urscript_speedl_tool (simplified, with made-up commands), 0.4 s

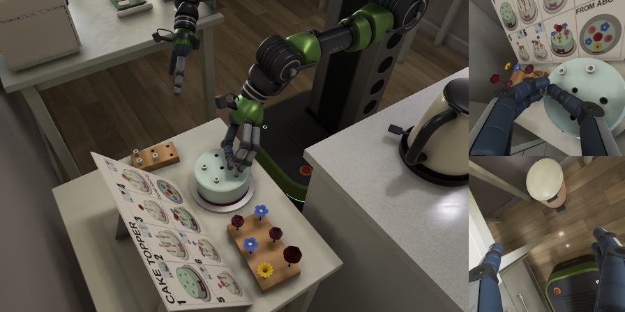R -172 703 878, -24 92 -31, -17 27 95, 126, tips 0 -75 146, 12 74 147, -12 74 147. L -3 625 503, -23 56 -80, -59 57 57, 0, tips 0 9 144, 12 -5 144, -12 -12 146. Base. Camera 730, 0 77 64, 100 0 0

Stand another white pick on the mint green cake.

right: speedl(in_tool([0.000, 0.000, 0.000, 0.00, 0.00, 0.00]), a=5)
right: rq_move(0)
right: set_thumb([0.000, 0.000, 0.000])
right: set_index([0.000, 0.000, 0.000])
right: set_middle([0.000, 0.000, 0.000])
left: speedl(in_tool([-0.004, 0.004, 0.004, 0.00, 0.00, 0.00]), a=5)
left: rq_move(255)
left: set_thumb([0.000, 0.004, 0.003])
left: set_index([0.000, 0.000, 0.000])
left: set_middle([0.000, 0.000, 0.000])
set_base([0.000, 0.000, 0.000])
